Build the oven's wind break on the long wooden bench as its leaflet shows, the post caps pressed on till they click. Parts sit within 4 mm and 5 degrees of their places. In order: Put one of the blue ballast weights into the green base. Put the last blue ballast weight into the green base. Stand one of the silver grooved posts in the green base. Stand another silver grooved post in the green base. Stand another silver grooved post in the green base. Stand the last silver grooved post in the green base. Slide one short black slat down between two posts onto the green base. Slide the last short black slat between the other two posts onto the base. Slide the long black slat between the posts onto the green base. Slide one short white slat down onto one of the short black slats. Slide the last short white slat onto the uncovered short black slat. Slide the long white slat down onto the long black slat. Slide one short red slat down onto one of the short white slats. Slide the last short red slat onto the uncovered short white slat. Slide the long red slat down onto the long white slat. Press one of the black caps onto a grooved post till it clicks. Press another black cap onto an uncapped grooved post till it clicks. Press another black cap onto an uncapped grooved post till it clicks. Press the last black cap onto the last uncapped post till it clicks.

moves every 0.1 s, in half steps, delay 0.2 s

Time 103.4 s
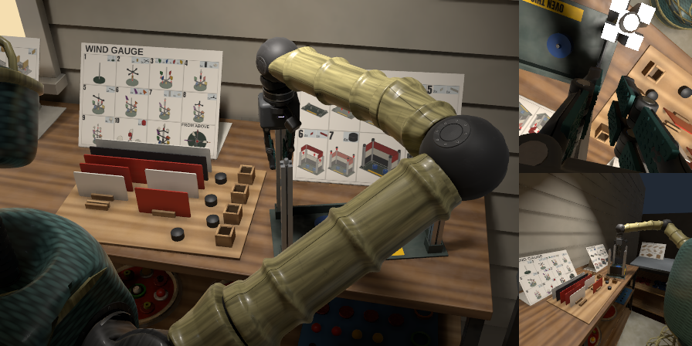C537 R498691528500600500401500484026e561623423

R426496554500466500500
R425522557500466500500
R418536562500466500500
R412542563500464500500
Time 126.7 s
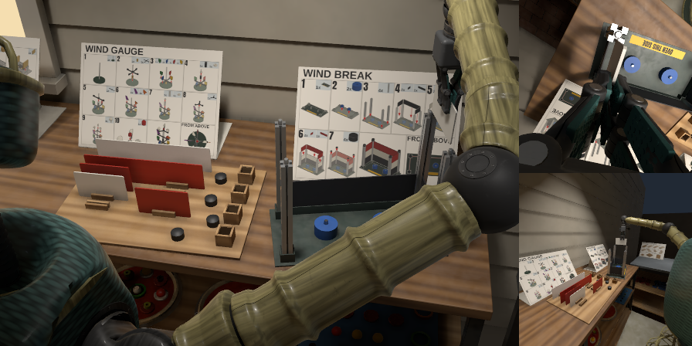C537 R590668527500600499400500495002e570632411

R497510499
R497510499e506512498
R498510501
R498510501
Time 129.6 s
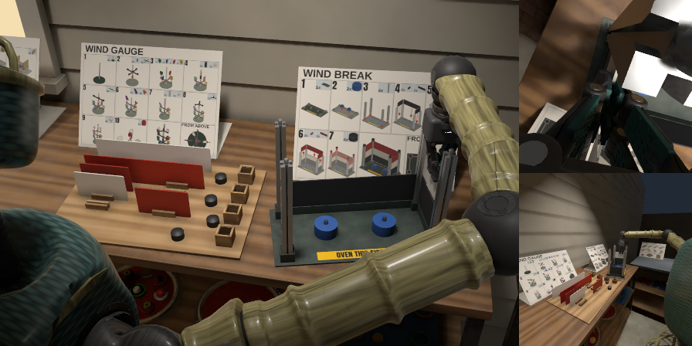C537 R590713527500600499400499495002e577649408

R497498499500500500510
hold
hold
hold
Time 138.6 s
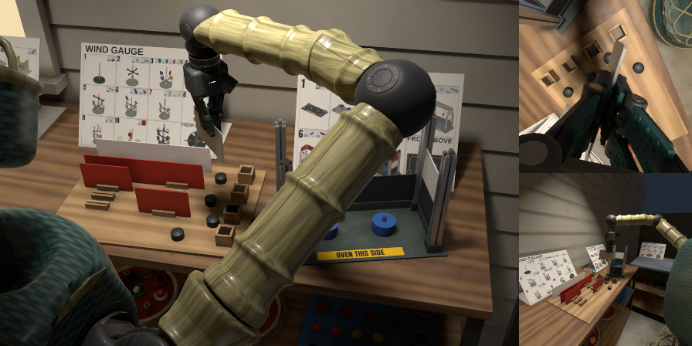C537 R474680534500600499409500459002e546616441

R590450466500530500500
R590450466499530498500e532500433
R589454467499530498500e528502438
R579462474499528498500
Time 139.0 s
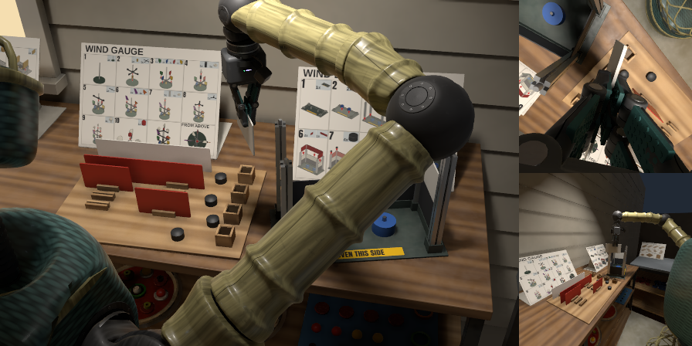C537 R493670527500600499402499481002e554614425

R563472480499524498500
R537494487499514498500
R516514494
R506516498
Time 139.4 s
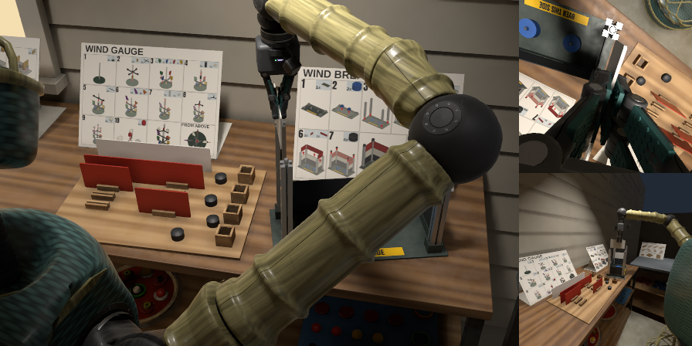C537 R505666523500600499400500494002e558615415

hold
hold
hold
hold
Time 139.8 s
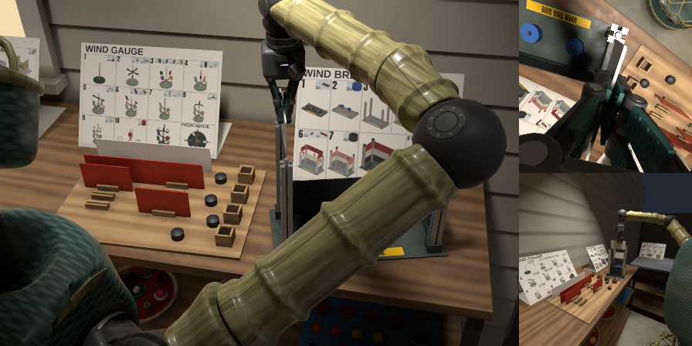C537 R505668523500600499400500495002e559615415

hold
R498502501
R498506501
R498508501
R498510501
R499510498
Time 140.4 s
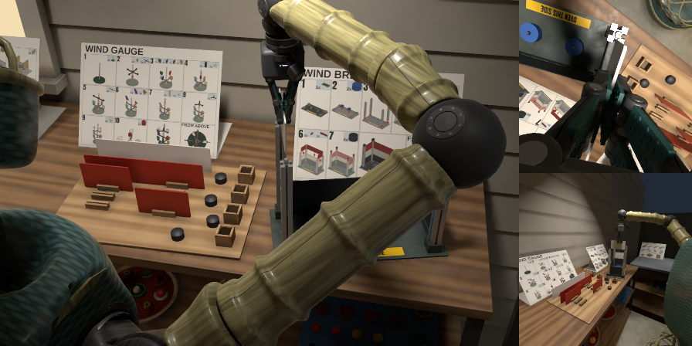C537 R505669523500600499400500494002e559616415

R499510498
R500510500
R498510501
R498510501
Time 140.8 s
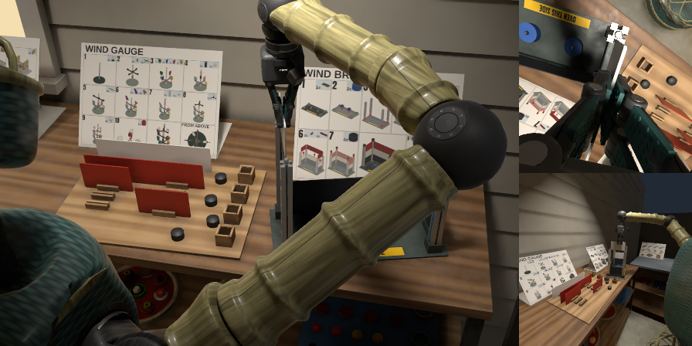C537 R505671523500600499400500495002e559617415

R499508498
R499506498
hold
R498500501
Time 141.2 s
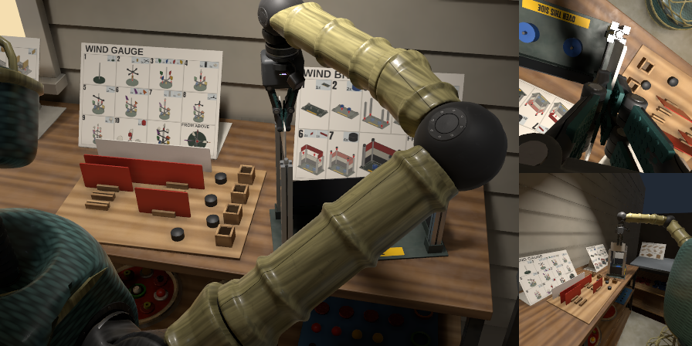C537 R505673523500600499400500495002e560617416

hold
hold
R500510500
R500526500
R500546500
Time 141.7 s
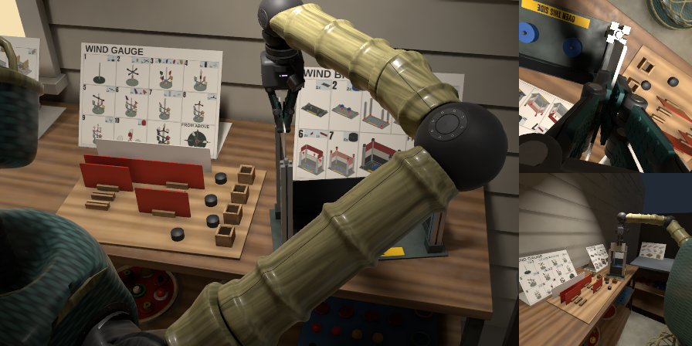C537 R505674523500600499400500495002e560617416

R500558500
R499566498
R499568498
R500568500
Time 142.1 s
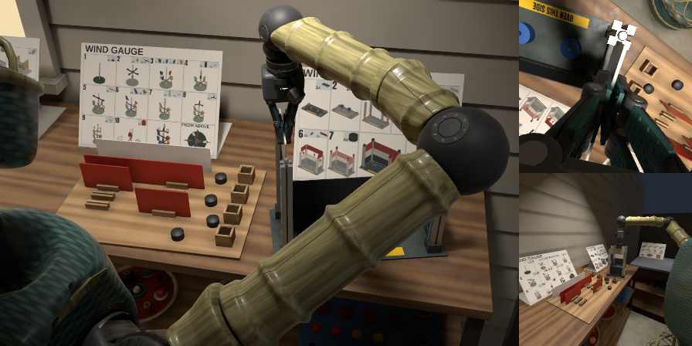C537 R505686523500600499400500494002e562621417

R500566500e514530510
R500560500
R499552498
R497540499
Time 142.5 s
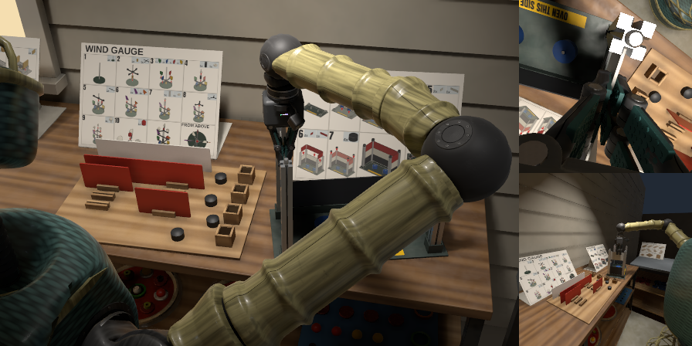C537 R505699523500600499400500494002e564627419

R498532501
R500528500
R500528500
R499526498
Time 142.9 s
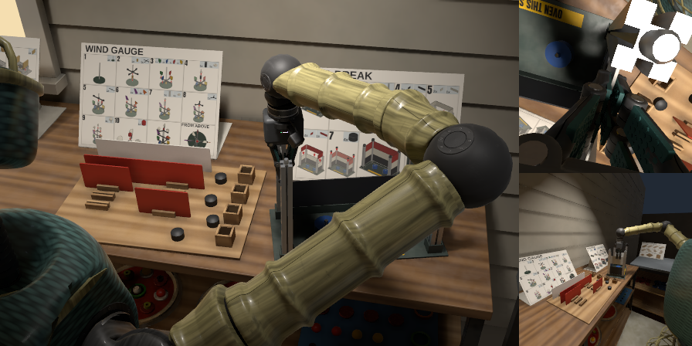C537 R505708523500600499400500495002e565629421

R497522499
hold
R500502500
hold
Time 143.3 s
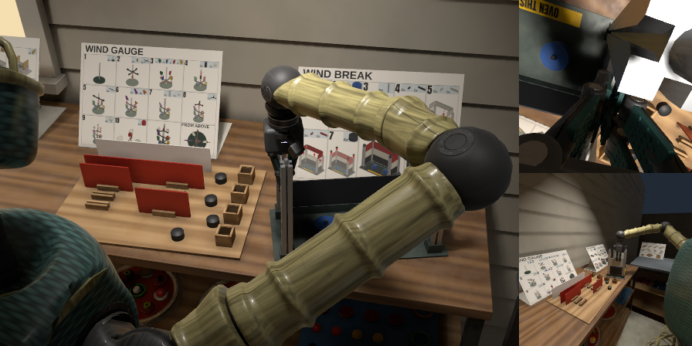C537 R505713523500600499400500494002e566631421

hold
R498500501500500500510
hold
hold
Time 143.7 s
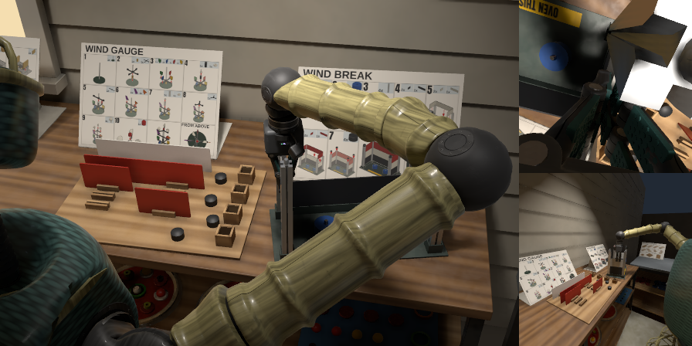C537 R505713523500600499400500494010e566631421

hold
hold
hold
R500486500
R500470500
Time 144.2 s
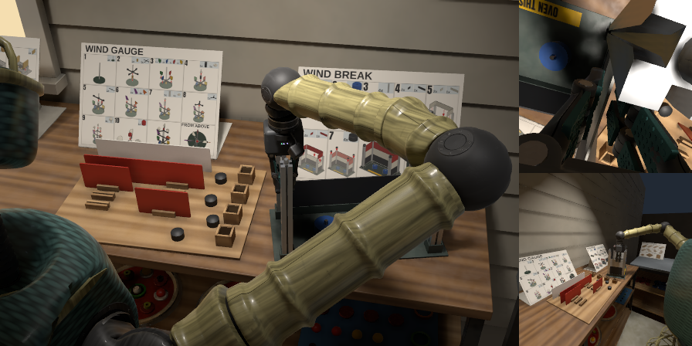C537 R505713523500600499400500494016e566631422

R496442501
R492420506500498500510
R481404515500488500500
R469400526500478500500e476470518
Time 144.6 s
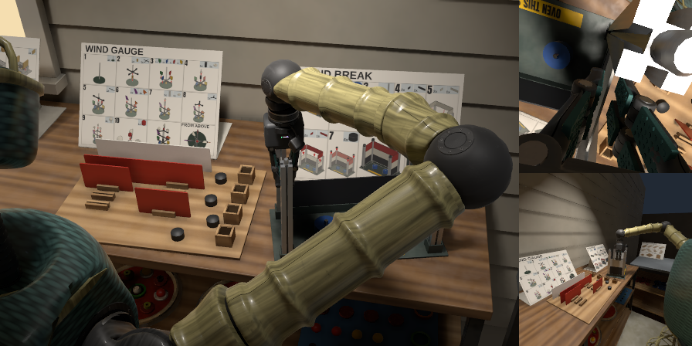C537 R505702523500600499400500494019e564626420

R458406535500472500500
R450418543500470500500
R440444550500470500500
R433476554500468500500
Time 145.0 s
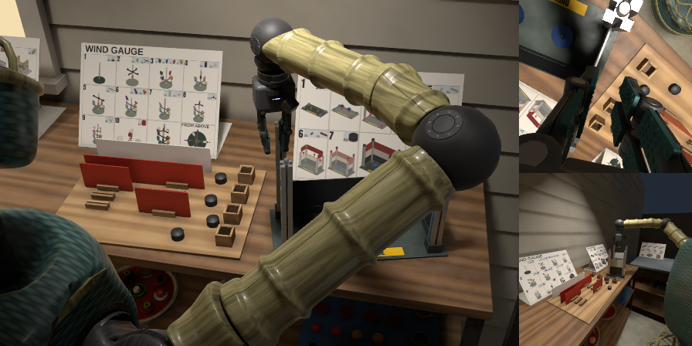C537 R497682530500600499403499475026e557620426

R431510558500468500500
R430532561500468500500
R425544564500468500500
R423548565500468500500
